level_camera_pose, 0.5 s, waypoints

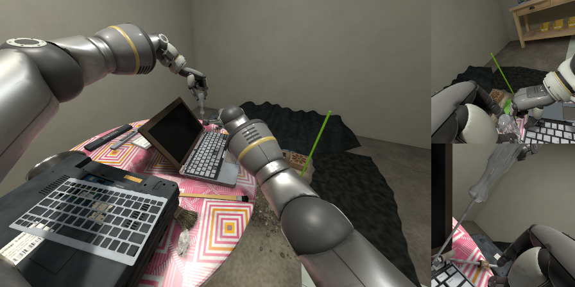R 19 320 543, -12 90 41, 4 -41 91, 7, tips 13 25 105, 13 53 106, 6 37 62, -8 34 55, -18 33 50. L -54 194 532, 20 93 -30, -90 5 -44, 7, tips 12 -25 104, 13 -51 105, 5 -38 52, -9 -36 47, -18 -35 43. Camera 387, 0 62 79, 100 0 0
R505580386488590541504459591007t500500500i500500500m500500500r500500500l500500500 L486548383520593470410505456007t500500500i500500500m500500500r500500500l500500500

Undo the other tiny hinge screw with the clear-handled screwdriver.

Rt500501500 L486548383520593470410505456000t502483495i503518493r500501500l501501501
